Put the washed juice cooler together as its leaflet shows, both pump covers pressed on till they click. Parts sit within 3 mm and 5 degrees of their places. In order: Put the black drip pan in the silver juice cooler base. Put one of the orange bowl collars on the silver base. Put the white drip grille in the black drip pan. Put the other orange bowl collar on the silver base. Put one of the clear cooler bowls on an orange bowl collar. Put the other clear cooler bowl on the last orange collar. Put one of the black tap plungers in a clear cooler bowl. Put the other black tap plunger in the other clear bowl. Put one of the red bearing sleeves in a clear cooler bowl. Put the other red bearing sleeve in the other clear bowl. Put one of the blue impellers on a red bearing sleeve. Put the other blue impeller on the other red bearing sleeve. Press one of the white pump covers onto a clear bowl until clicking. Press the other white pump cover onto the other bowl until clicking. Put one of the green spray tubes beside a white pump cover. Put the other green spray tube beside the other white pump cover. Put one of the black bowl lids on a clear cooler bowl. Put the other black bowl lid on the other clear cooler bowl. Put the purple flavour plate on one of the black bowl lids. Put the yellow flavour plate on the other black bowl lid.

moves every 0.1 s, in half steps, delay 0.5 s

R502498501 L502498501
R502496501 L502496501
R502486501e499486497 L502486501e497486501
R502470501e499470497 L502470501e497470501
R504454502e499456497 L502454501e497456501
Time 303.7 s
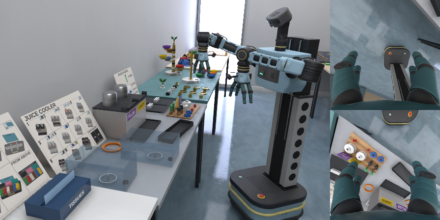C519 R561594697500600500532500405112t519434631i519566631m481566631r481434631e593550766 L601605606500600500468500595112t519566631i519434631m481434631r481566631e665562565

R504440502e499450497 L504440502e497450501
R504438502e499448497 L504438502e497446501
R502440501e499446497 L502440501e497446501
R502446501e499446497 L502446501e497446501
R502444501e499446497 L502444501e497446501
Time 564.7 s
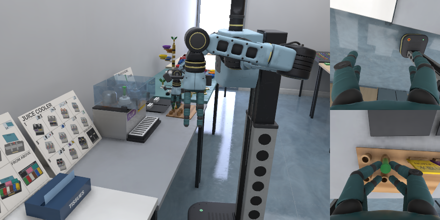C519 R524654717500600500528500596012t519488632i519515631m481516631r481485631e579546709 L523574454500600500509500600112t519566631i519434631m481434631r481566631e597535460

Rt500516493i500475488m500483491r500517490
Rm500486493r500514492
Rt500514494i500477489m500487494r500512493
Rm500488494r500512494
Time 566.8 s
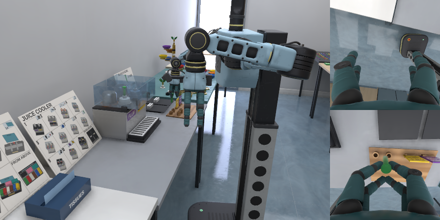C519 R520633713499600501529500596009t519490631i519514631m481507628r481495628e586539709 L523574454500600500509500600112t519566631i519434631m481434631r481566631e597535460

R423384429e414510491
R421384428e402502483
R422388426
R419396423
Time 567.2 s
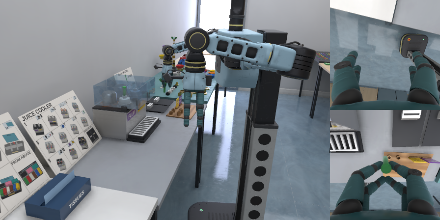C519 R507613701500600501529500596008t519490631i519514631m481507628r481495628e581540709 L523574454500600500509500600112t519566631i519434631m481434631r481566631e597535460

R413434417
R404478411
R408530413
R416564419
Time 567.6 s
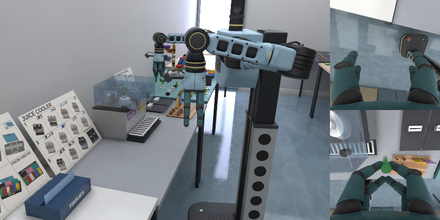C519 R493593689500600500529500596008t519490631i519514631m481507628r481495628e567542708 L523574454500600500509500600112t519566631i519434631m481434631r481566631e597535460

R437576440
R458570458
R480552477
R493538490
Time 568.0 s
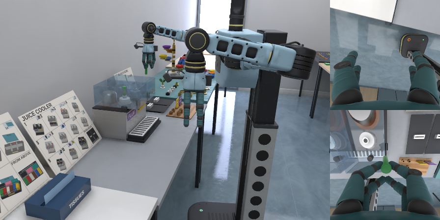C519 R478580676500600500529500596008t519490631i519514631m481507628r481495628e548542701 L523574454500600500509500600112t519566631i519434631m481434631r481566631e598535460

R499520497
hold
hold
hold
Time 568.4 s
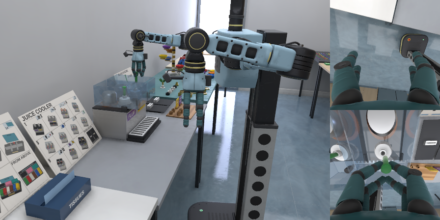C519 R466590665501600500529499596008t519490631i519514631m481507628r481495628e536546692 L523574454500600500509500600112t519566631i519434631m481434631r481566631e598535460

hold
hold
R504500502
hold
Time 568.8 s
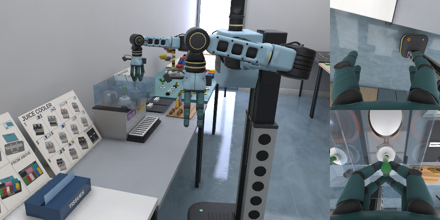C519 R464596663500600500529500596008t519490631i519514631m481507628r481495628e535548691 L523574454500600500509500600112t519566631i519434631m481434631r481566631e598535460

R503500503
hold
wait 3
R504502502503498499500
R505506503503498497500
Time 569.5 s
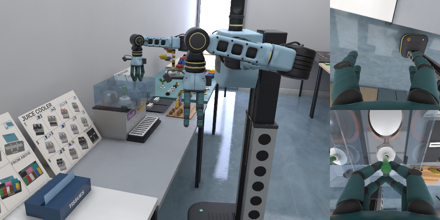C519 R464596663500600500529500596008t519490631i519514631m481507628r481495628e535548691 L523574454500600500509500600112t519566631i519434631m481434631r481566631e598535460

R505510503
R504512502503500499500
R502514501
R502514501
R502514501
R504512502
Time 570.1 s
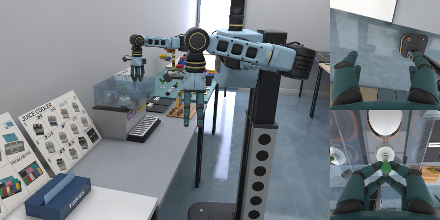C519 R465597663501600501528498596008t519490631i519514631m481507628r481495628e535548691 L523574454500600500509500600112t519566631i519434631m481434631r481566631e598535460

R504512502
R504512502
hold
hold
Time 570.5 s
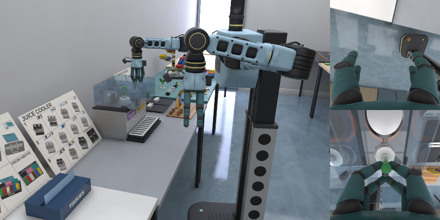C519 R465600663501600502528497596008t519490631i519514631m481507628r481495628e535549690 L523574454500600500509500600112t519566631i519434631m481434631r481566631e598535460

hold
Rt500508497i500484493m500493497r500507497
R502500501t500503499i500495498m500498499r500502499
Rt500499500i500501500m500501500r500499500
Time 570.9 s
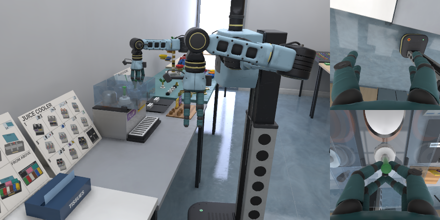C519 R465602663501600502528497596008t519490631i519514631m481507628r481495628e535550691 L523574454500600500509500600112t519566631i519434631m481434631r481566631e598535460

Rt500497500i500503500m500503500r500497500
Rt500495500i500505500m500505500r500495500
Rt500489499i500509499m500510501r500489501
Rt500492500i500505500m500510502r500488502
Ri500502500m500508502r500490502
Ri500499500
Rm500503501
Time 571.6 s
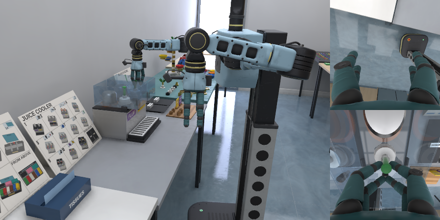C519 R465602663501600502528497596013t519488631i519516632m481509629r481493629e535550691 L523574454500600500509500600112t519566631i519434631m481434631r481566631e598535460

hold
Rr500499500
hold
hold
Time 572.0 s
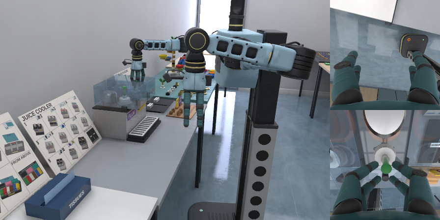C519 R465602663501600502528497596028t519479631i519523631m481518630r481482630e535550691 L523574454500600500509500600112t519566631i519434631m481434631r481566631e598535460

R502482501
R502462501
R502432501
R504412502
R504414502
R502432501
R502460501
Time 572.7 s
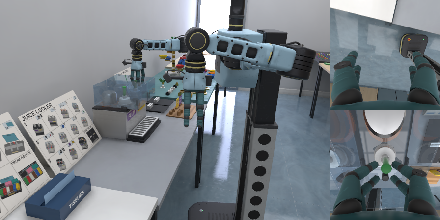C519 R465601663501600502528497596028t519479631i519522631m481521631r481479631e535550691 L523574454500600500509500600112t519566631i519434631m481434631r481566631e598535460

R502482501
hold
hold
hold
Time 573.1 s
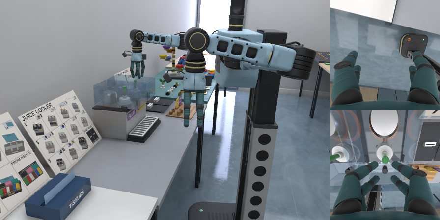C519 R465588663501600502528498596028t519479631i519522631m481521631r481479631e534545691 L523574454500600500509500600112t519566631i519434631m481434631r481566631e598535460

B502497500
B506488500
B513475500
B519463500
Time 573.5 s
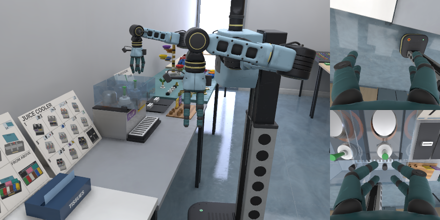C519 R465584663501600502528497596028t519479631i519522631m481521631r481479631e534543690 L523574454500600500509500600112t519566631i519434631m481434631r481566631e598535460

B524454500
B526449499
B527448499
B526450500
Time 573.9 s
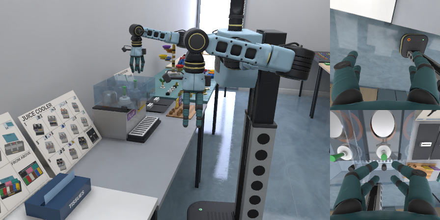C519 R464583665501600503528497596028t519479631i519522631m481521631r481479631e533543692 L522575456500600501509499600112t519566631i519434631m481434631r481566631e597535462

B523456500
B518465500
B512477500
B506489500
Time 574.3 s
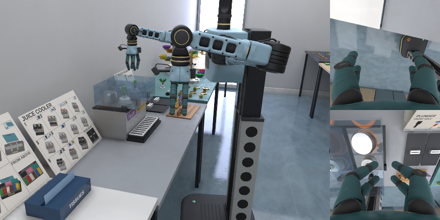C519 R455584689501600502529498596028t519479631i519522631m481521631r481479631e525543712 L512574479500600500509500600112t519566631i519434631m481434631r481566631e589535481

hold
hold
hold
hold
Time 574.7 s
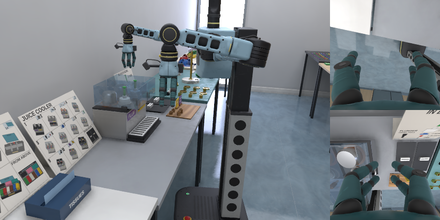C519 R447584707501600502528498596028t519479631i519522631m481521631r481479631e517543732 L505574498500600500509500600112t519566631i519434631m481434631r481566631e581535501

hold
hold
hold
hold
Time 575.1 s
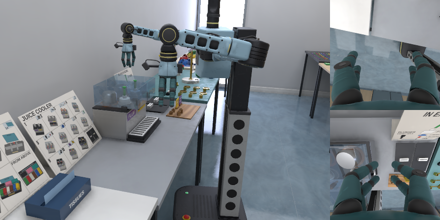C519 R447583707501600503528497596028t519479631i519522631m481521631r481479631e516543735 L505574497500600500509500600112t519566631i519434631m481434631r481566631e580535504

hold
hold
hold
R509510513500508500500t500496500i500504500m500505500r500495500
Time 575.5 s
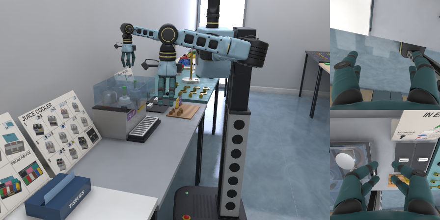C519 R446584708501600502528497596028t519479631i519522631m481521631r481479631e516543734 L504574498500600500509500600112t519566631i519434631m481434631r481566631e579535504

R520524529500518500500
R536546554500534500500
R549566576499548502500
R560582594499558502500
R566592604497564501500
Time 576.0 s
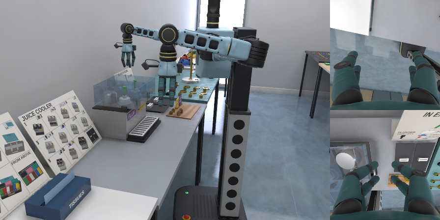C519 R447584708501600502528497596028t519479631i519522631m481521631r481479631e516543734 L504574498500600500509500600112t519566631i519434631m481434631r481566631e579535504

R569596607498568499500
R569596607500570500500
R569596607500570500500
R569596607499570502500
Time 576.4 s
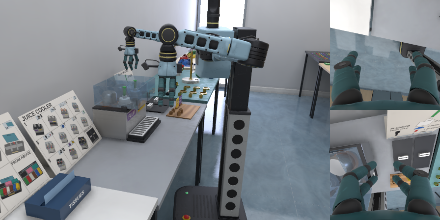C519 R450589713501600502541497591035t519475631i519525631m481525631r481474631e522546740 L504574498500600500509500600112t519566631i519434631m481434631r481566631e579535504

R571596608499570502500
R571596608501570503500
R571594608502568501500
R570594605502568501500
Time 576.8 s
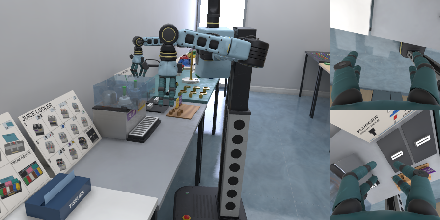C519 R461605731502600501572499569035t519475631i519526631m481526631r481474631e537549747 L504574498500600500509500600112t519566631i519434631m481434631r481566631e579535504

R566590601502566501500
R561584592502560501500
R548564573502548501500
R535546552502534501500
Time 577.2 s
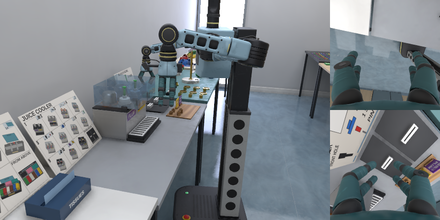C519 R474624752501600499596499527035t519475631i519526631m481526631r481474631e548549751 L504574498500600500509500600112t519566631i519434631m481434631r481566631e579535504

R520524527
R510510511502508501500
hold
hold
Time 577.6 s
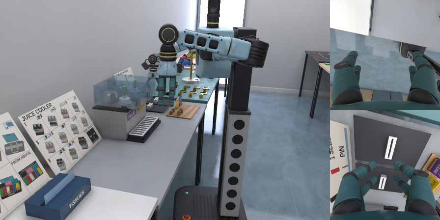C519 R486641770501600499599499488035t519475631i519526631m481526631r481474631e551551751 L504574498500600500509500600112t519566631i519434631m481434631r481566631e579535504

hold
hold
hold
R499498497
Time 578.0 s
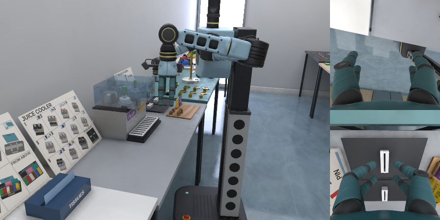C519 R490647777500600499596499473035t519475631i519526631m481526631r481474631e551553751 L504574498500600500509500600112t519566631i519434631m481434631r481566631e579535504

hold
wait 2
R502516501
R502534501
R502552501502500501500
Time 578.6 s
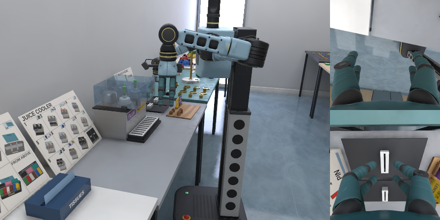C519 R490647777500600500596500472035t519475631i519526631m481526631r481474631e551553751 L504574498500600500509500600112t519566631i519434631m481434631r481566631e579535504

R500562500
R500562500
R500552500
R503532499
R503514499
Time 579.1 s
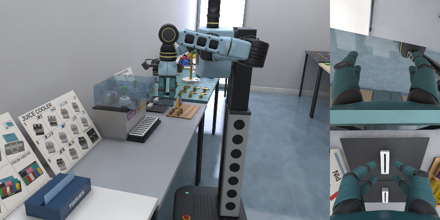C519 R490649777500600500596500472035t519475631i519526631m481526631r481474631e550555750 L504574498500600500509500600112t519566631i519434631m481434631r481566631e579535504

hold
Rt500506500i500494500m500494500r500505500
Rt500511500i500488500m500488500r500511500
Rt500508500i500492500m500492500r500509500
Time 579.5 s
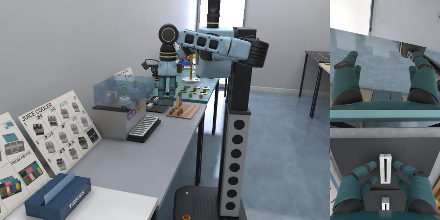C519 R490660777500600500596500472035t519475631i519526631m481526631r481474631e545561747 L504574498500600500509500600112t519566631i519434631m481434631r481566631e579535504

Rt500507498i500488496m500488497r500512497
Rt500517492i500473487m500474488r500524489
Rt500526486i500461476m500462476r500536478
Ri500462475m500462476r500536477
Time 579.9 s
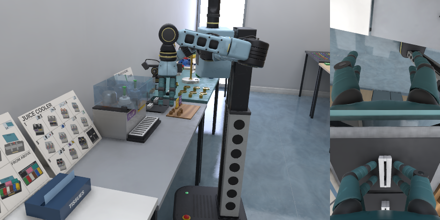C519 R490662777500600500596500472033t519476631i519525631m481525631r481475631e545562747 L504574498500600500509500600112t519566631i519434631m481434631r481566631e579535504

Rt499525486i500461474m500462475r500537476
hold
hold
R502480501
R502456501
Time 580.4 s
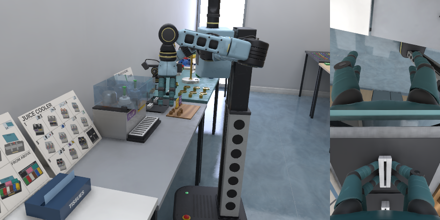C519 R490662777500600500596500472019t519483630i519518631m481517631r481483630e545562747 L504574498500600500509500600112t519566631i519434631m481434631r481566631e579535504

R502418501
R501386498
R503358495
R500346487
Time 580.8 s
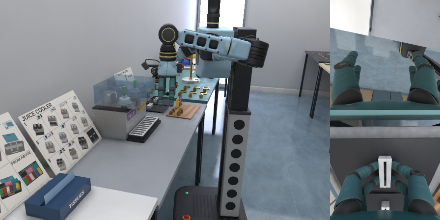C519 R490662777500600500596500472018t518483630i519517631m481517631r481483630e545562747 L504574498500600500509500600112t519566631i519434631m481434631r481566631e579535504

R491350463
R482364434
R471386401
R464406378
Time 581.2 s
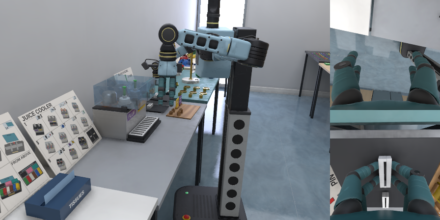C519 R490650777500600501596501472018t518483630i519517631m481517631r481483630e550555750 L504574498500600500509500600112t519566631i519434631m481434631r481566631e579535504

R459420364
R458424359
R458426359
R458426359e440510492
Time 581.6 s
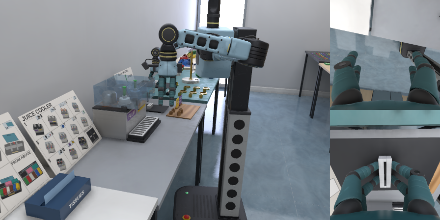C519 R488625771499600501596501472018t518483630i519517631m481517631r481483630e559544753 L504574498500600500509500600112t519566631i519434631m481434631r481566631e579535504

R458426359
R458426359497500501500
R458426357
R458428357
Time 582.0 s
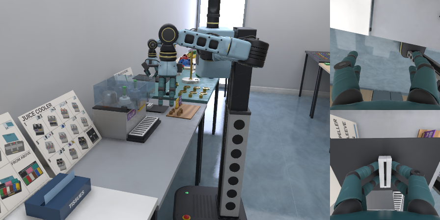C519 R481610750499600501596501472018t518483630i519517631m481517631r481483630e557543753 L504574498500600500509500600112t519566631i519434631m481434631r481566631e579535504

R459436355498500499500
R458448353
R455466349
R454480346e392492414
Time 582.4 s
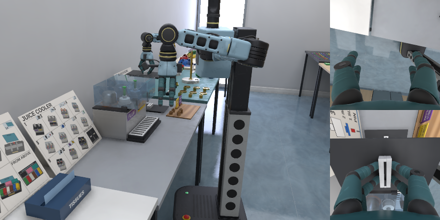C519 R474597725500600501596501472018t518483630i519517631m481517631r481483630e546545751 L504574498500600500509500600112t519566631i519434631m481434631r481566631e579535504

R457494354e407484415
R460502367e421484415
R472514399
R482520434
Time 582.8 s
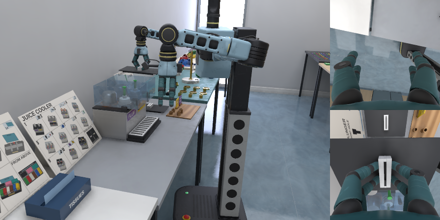C519 R466586700500600501596500472018t518483630i519517631m481517631r481483630e527547743 L504574498500600500509500600112t519566631i519434631m481434631r481566631e579535504

R492518470t501525488i499461475m499461475r499537477
hold
hold
R504500502
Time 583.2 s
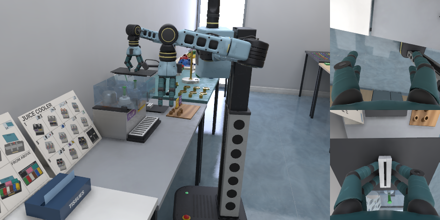C519 R458584674501600501596500472018t518483630i519517631m481517631r481483630e510546728 L504574498500600500509500600112t519566631i519434631m481434631r481566631e579535504

hold
hold
R501502503498500499500
R500506504
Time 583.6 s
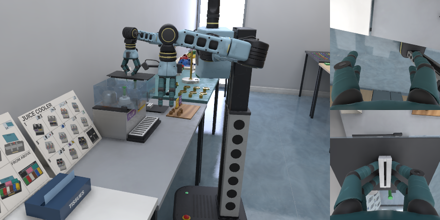C519 R455587666500600501596500472018t519483630i519517631m481517631r481483630e505546722 L504574498500600500509500600112t519566631i519434631m481434631r481566631e579535504

R500510504497498497500
R502512505
R503510503
R503510503
